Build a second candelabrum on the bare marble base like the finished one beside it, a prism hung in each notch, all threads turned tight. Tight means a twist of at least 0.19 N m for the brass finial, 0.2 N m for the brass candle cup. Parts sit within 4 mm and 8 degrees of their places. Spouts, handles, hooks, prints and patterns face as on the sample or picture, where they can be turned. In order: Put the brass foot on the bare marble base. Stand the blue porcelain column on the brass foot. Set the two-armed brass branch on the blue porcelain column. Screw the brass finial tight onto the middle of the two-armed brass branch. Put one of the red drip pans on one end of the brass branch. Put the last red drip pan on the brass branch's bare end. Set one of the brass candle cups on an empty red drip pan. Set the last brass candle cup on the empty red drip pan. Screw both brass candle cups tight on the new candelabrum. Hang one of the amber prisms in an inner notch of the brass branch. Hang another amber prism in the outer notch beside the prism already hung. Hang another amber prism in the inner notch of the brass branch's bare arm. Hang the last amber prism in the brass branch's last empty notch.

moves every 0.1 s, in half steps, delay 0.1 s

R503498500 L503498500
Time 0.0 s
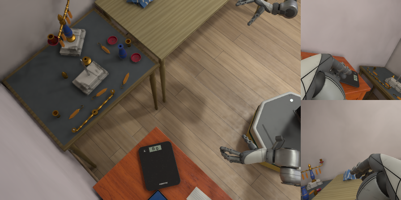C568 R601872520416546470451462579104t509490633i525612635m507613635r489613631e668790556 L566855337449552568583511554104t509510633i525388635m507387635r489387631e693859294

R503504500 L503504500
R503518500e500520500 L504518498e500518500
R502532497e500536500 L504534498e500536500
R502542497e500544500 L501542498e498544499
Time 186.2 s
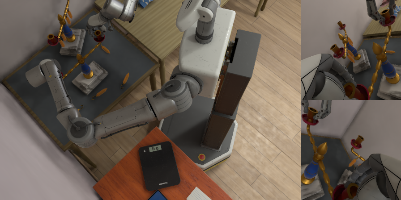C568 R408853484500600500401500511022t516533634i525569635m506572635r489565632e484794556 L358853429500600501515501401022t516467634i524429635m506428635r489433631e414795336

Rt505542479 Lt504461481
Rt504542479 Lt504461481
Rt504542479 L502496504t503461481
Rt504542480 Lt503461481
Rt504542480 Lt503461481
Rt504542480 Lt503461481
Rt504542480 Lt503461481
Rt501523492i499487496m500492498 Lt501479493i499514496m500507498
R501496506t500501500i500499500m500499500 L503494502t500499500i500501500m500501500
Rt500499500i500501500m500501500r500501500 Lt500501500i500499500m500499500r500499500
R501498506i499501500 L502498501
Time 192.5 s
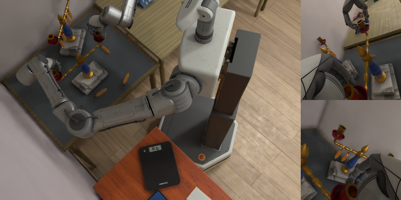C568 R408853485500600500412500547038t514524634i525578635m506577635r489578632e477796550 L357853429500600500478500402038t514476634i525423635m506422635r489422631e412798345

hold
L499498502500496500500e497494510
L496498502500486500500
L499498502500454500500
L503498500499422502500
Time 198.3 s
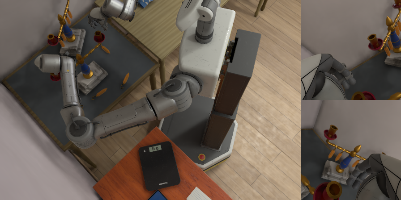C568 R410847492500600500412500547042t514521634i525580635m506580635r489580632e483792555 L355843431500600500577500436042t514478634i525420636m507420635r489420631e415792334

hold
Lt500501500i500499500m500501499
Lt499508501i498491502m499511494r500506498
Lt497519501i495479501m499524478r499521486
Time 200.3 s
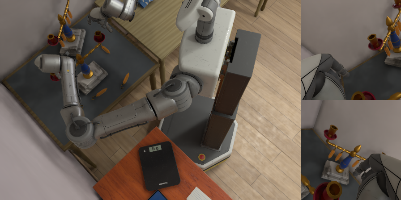C568 R410847492500600500412500547074t509490633i516612634m506547580r489544572e483792555 L355843431500600500577500436073t509510633i516390635m507453580r489457572e415792334

hold
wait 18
L521498495507504493500t501497501i500501500
L539498491516508485500t501494501i500504501
L549498486521508478500t502491500i500506500
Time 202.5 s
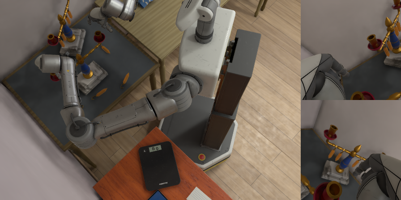C568 R410847492500600500412500547074t509490633i516612634m507547580r489544571e483792555 L357843431502600502576500435072t509510633i516391635m507453580r489457572e415792333

L552498486523510475500t502490500i500506499
L555498486524510473500t502490500i500506499e518498461
Re497496498 L557502487524510473500t502490500i500507499
L555506488524510473500t502490500i500508500
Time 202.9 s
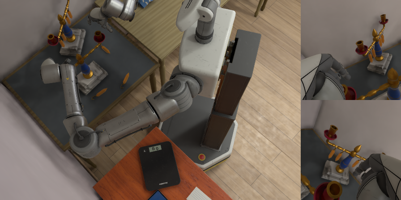C568 R410847492500600500412500547074t509490633i516612634m507547580r489544571e483793555 L368843429519597518571499430054t511497634i517401636m507453580r489457572e419792324

L557512490524512473500t502490500i500510500
L555532488524512473500t502489500i500511500
L553552489523510475500t502490500i500511500
L543574492520508480500t501491500i499511500
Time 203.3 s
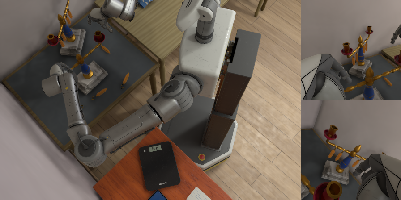C568 R410847492500600500412500547074t509490633i516612634m507547580r489544571e483792555 L381847427539587532565499424035t513484634i517413635m507453580r489457572e424796316

L534590495516506485500t501493500i500510500
L522600496510504490500t501494500i500505500
L511602498t500499500i500504500
L507600500t501498500
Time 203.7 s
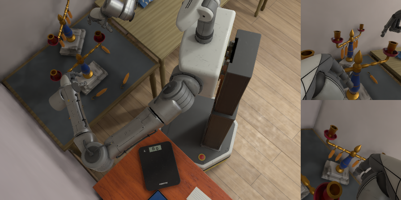C568 R410847492500600500412500547074t509490633i516612634m507547580r489544571e483792555 L388865426550577539561500421019t514474634i516425636m507453580r489457572e427810315

L504600501t500495499i501508498m500500499r500500499
L502600501t500500501i500501500m499500500e502556531
L502600501t500499500i500502500m499500500
L503600500t500501501i499497501m500500501
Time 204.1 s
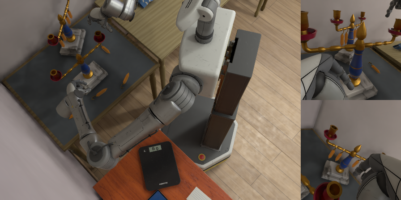C568 R410847492500600500412500547074t509490633i516612634m507547580r489544571e483792555 L388887426551577539561500421014t515471634i517430635m507453580r489457571e429823319

L503594500r500500501
L503580500
L503560500
L503530500
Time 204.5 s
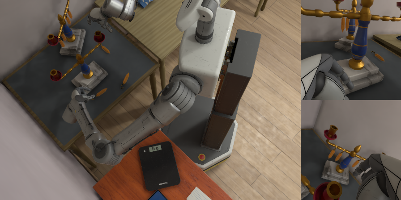C568 R410847492500600500412500547074t509490633i516612634m507547580r489544571e483792555 L388908426551576539561500421016t515472635i516427636m507453580r489457572e432835326

hold
L502498501
L502498501500500500500
hold
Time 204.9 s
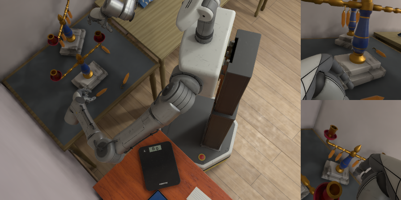C568 R410847492500600500412500547074t509490633i516612634m507547580r489544571e483792555 L388912426551577539561500421016t515472635i516427636m507453580r489457572e433838327

hold
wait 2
L500496500
hold
hold
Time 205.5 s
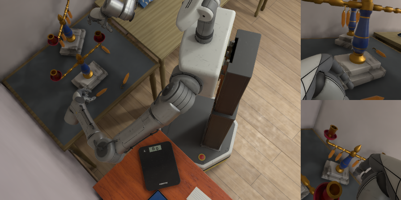C568 R410847492500600500412500547074t509490633i516612634m507547580r489544571e483792555 L388912426551577539561500421016t515472635i516427636m507453580r489457572e432838328

hold
hold
L513510507t500499500i500501500
L521524512e499512514
L525532516
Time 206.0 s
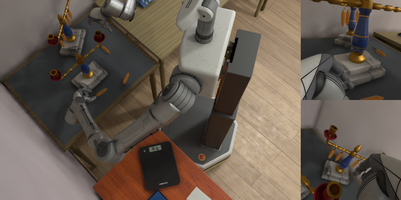C568 R410847492500600500412500547074t509490633i516612634m507547580r489544571e483792555 L390914427551576539561500421015t515472635i516427636m507453580r489457572e433839328

L524530518
L525528516
L521524512t501497500i500503500
L514516508t501494500i500506500
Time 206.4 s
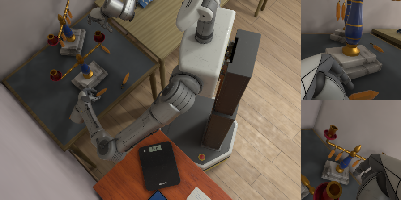C568 R410847492500600500412500547074t509490633i516612634m507547580r489544571e483792555 L394921431551577539561500421014t515471635i516428636m507453580r489457572e434843331

L509506504t501494500i500506500
Lt501494500i500506500
Lt501494500i501506500
Lt500498499i500503499
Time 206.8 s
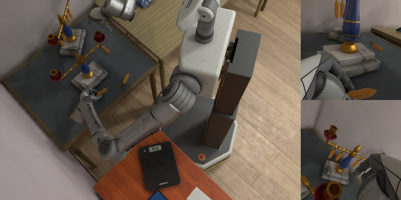C568 R410847492500600500412500547074t509490633i516612634m507547580r489544571e483792555 L395922431551577539561500421006t516465635i517434636m507453581r489457572e434844331

Lt501493498i501507498m500500499r500500499
Lt501487496i502511496m500500496r500500497
R502498497497500498500t501505501i500492502 L504492498t502483495i503514495
R500494490487498493500t501509501i500489502 L508464489t501484495i502514495m500500496r500500497
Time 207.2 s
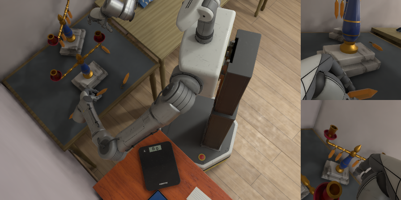C568 R410847492500600500412500547073t509490633i516612634m507547580r489544571e483792555 L395922431551577539561500421004t516465635i517436636m507453578r489457570e434844331

R497490480477496491500t502511501i500487501 L510436483502502504500t501487496i501512496m500500497r500500497
R496486475469494488500t502510500i500489500 L511420485507508510500t501487496m500500497r500500497
R497486473466494485500t502510500i500490500 L512420494514514515500t501486496i502513496m500500497r500500497e502476470
R497488473467496484500t502510500i500490500 L513424502518520520500t502484495i503514495m500500497r500499497e506488477
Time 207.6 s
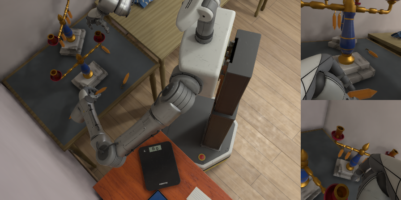C568 R410845486510597479411518542049t511505634i516594636m507547580r489544571e484791556 L397907428547578541557508418004t516464635i517436636m507453574r489456566e434836321

R494490474467496484500t502510500i500489500 L511428508521522522500t502484495m500500497r500499497e511500485
R493490473466494485500t502510500i500489500 L510430510522522524500t501484495i502515495m500500497r500499497e510506490
R496490472466494485500t502510500i500489500 L511430508522522524500t501484495m500500497e510508493
R498490472466496485500t501509500i500494500 L511430508522522524500t502484495m500499497r500499498e512510494
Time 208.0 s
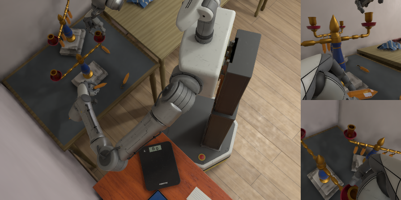C568 R408843480521589459413536533032t513516634i516581636m507547580r489544571e484792556 L399894430541580545542527413004t516464634i517436636m507453570r489455562e436835318

R496488472466496485500t501507500i500494500 L511430508522522524500t502484495e508510499
R496490472466494485500t501507500 L514430508522522524500t502484495r500499499e506510502
R496492472466494485500t500504499i501490498m500500499r500500499 L511430508521522522500t502484495r500499499e501508506
R496492472466496485500t500499500i500498500m500500501r500499500 L511432508521522522500t502484495e499510509
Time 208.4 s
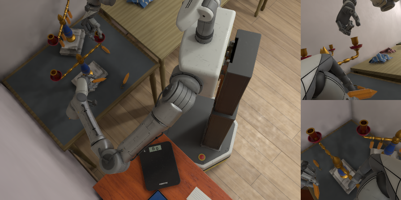C568 R408841472533573440417553518019t514526634i517574636m507547580r489544571e483795555 L400879432533579552521547414004t516464634i517436636m507452568r489454560e439836316

R496492472466496485500t500501500m500500501r500499500 L511432508522522524500t502484495e499510512
R497492470466496485500t500506499i500495499m500500499r500500499 L511430508522522524500t502484495
R498492469467494484500t500499500i499501500m500500499r500501500 L511430508521522522500t502484495
R497494470467494484500t500500501 L511432508521522522500t502484495
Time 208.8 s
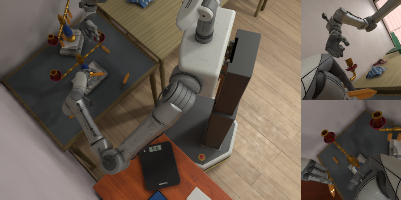C568 R407838465543551425423564500013t515529633i517569635m507547580r489543571e481801553 L402864434528576559497562422004t516464634i517436636m507452568r489454560e439837317

R495494469466496485500t500499501m500500501r500500501 L511432508522522524500t502484495
R497494470466496485500 L511432508522522524500t502484495
R498494469466494485500i500501500 L513432509520522524500t502484495e481498526
R498494469466494485500 L511432508520522524500t502484495e477494528
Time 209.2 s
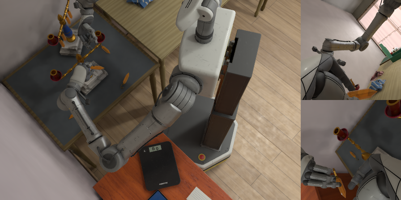C568 R406836458551526418432571480016t515527634i516573636m507547580r489543572e478809548 L404849436525571566473571435004t516464634i517436636m507452568r489454560e437839320

R498494472469496485500 L510432510521522522500t502484495e478496531
R499494474475496487500 L510432510521522522500t502484495e478496534
R500494480481498491500 L509436509521520522500t502484495e478494534
L508448506516518519500t502484495
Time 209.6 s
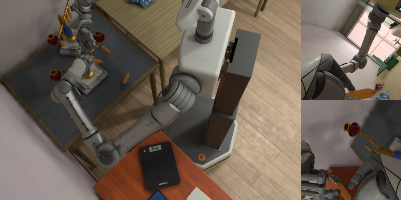C568 R405834452555503417440571463016t515528634i516573636m507547580r489543572e475818542 L405835438523565573451572452004t516464634i517436636m507452568r489454560e433837325

R503500500496500499500 L508462506512512514500t502484495
R503498502 L508480503505506506500t502484495
R504498501500500500500 L504492501502502501500t502484495
Lt502484495
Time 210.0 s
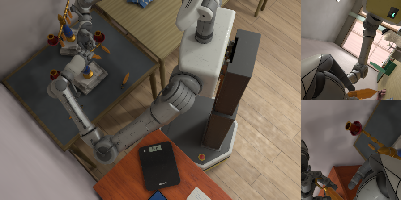C568 R405834451555500417441571461016t515528634i516573636m507547580r489543572e475820541 L406828439524561575441571461004t516464634i517436636m507452568r489454560e431836329

R503498500 Lt501488496i502512496
Lt501492498i501507498
Lt501492498m500500501r500500501
Lt501492498r500500502
L503500502t501492498m500500502r500501502
Lt501492498
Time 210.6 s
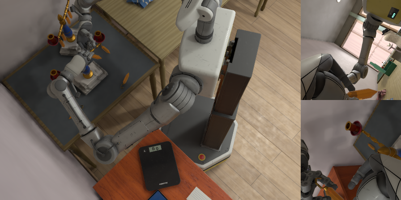C568 R405834451555500417441571461016t515528634i516573636m507547580r489543572e475819541 L406828439524561575441571461005t516465635i517435636m507452569r489454561e431836329

R502500501
hold
R504498501t500501500i500499500
R512498487499498502500
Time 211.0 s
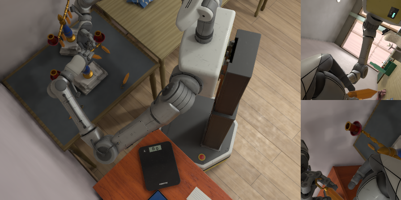C568 R405834451555500417441571461016t515528634i516573636m507547580r489543572e475820541 L406828439524561575441571461005t516465635i517435636m507452570r489455562e431836329

R521500471498496503500
R527502463498496503500
R527500463498496503500t500501500i500499500
R522500474t501504500i500496500
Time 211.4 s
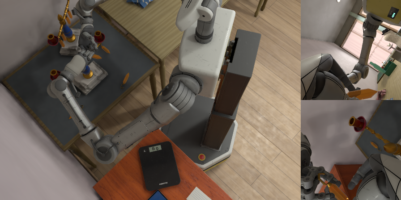C568 R408835446557500418441569459015t515528634i516572636m507547580r489543572e475821540 L406828439524561575441571461005t516465635i517435636m507452570r489455562e431836329

R512500487t501505500i500495500
Rt501505500i500495500
Rt501504500i501494500
R504498501t501504500i501494500
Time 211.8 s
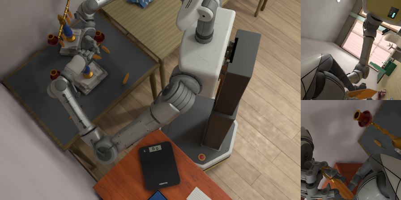C568 R411835443558500418441569458008t516533634i517568636m507547580r489543572e475822540 L406828439524561575441571461005t516465635i517435636m507452570r489455562e431836329

Rt500501500i500498500
Rt500506498i500494498m500500499r500500499 Li501506498
Rt501511497i501489496m500500496r500500497 Lt500497499i500503499
Rt501515495i502486494 L501496498t500501500i500501500
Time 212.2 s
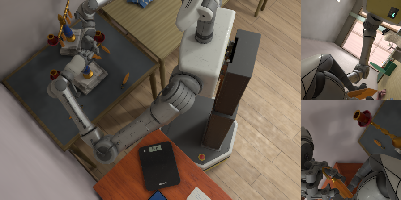C568 R411835443558500418441569458005t516535635i517565636m507547580r489543571e475822540 L406828439524561575441571461005t516465635i517435636m507452570r489455562e431836329

Rt501514495i502487495m500500496r500500497 Li500499500
Rt501515495i502486495m500500497r500500497 L503498500t500501500
Rt501514496m500500497r500500497 L504500501t500501500i500499500
Rt501514496m500500497r500500497 Lt500502500i500498500
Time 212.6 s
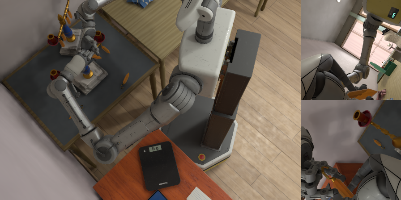C568 R411835443558500418441569458004t516536634i517565635m507547575r489544567e475822540 L406828438524561575441571461008t516467635i517434636m507451570r489455562e431836329

Rt501514496m500500497r500501497 Lt499505500i499495500m500501501r500501501
Rt501514496m500500497r500501497 Lt499506500i499493500m500501505r500501505
Rt501514496m500500497r500501497 L496484482500498500500t499504500m500500504r500501506
Rt501514496m500500497 L488464459498496496500m500499504r500501506
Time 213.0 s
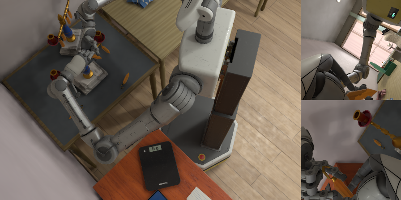C568 R411835443558500418441569458004t516536634i517565635m507547572r489544563e475822540 L406828439524561575441571461014t515471635i516429636m507452572r489455564e431836329

R525498513501506506500t501514496i503485495m500501497r500501498 L485460459495490489500m500499503r500501504
R555496530505514511500t501514496 L486468475491480481500
R580496546508520513500t501514496r500502499 L491478491486476478500m500500502r500500502e506474465
R593496555508524516500t501514496e604478588 L494484501488474476500m499500502e505472466
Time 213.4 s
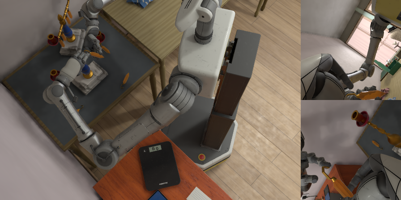C568 R415835445554503416436567462004t516536634i518565635m507548568r489545561e482822546 L402822431522562575451574454018t515473635i516426636m507452577r489457570e432832322

R588506556508526516500t501514496e610474580 L493488503488474476500e507476470
R574518554510526517500t501514496 L490488500488472476500m500500502e507474470
R552534550509526519500t501514496 L488488499488472476500m500501501e505464469
R536548546509528519500t501514496 L488488499488472476500m500501501
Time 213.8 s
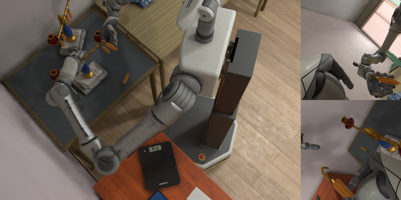C568 R432837457535515408423560480004t516536634i518565635m507548568r489547560e506817564 L400819431519566573475575439018t515473635i516426636m507452578r489457571e434826314

R522558545510528517500t501514495 L488488499488474476500m500501501
R511564543510528517500t501514495 L490488500489474477500
R501572540509528519500t501514496 L490488500489472477500
R491578536509530519500t501514496 L490490500488472476500
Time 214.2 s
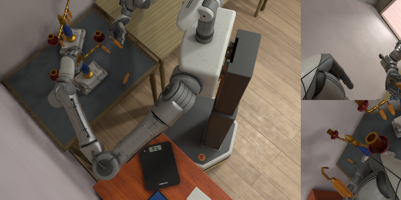C568 R436850467513526404413550502004t516536634i518565635m507548568r489547560e524819569 L397817431518569570502571430017t515473635i516426636m507453580r489457571e435816308

R485580534510530520500t501514496 L488492499488474476500
R479582532510530520500 L487494501488474476500
R471578526510530520500 L487496501488472476500e495410494
R466574520509532519500 L484498501488472476500e494402498
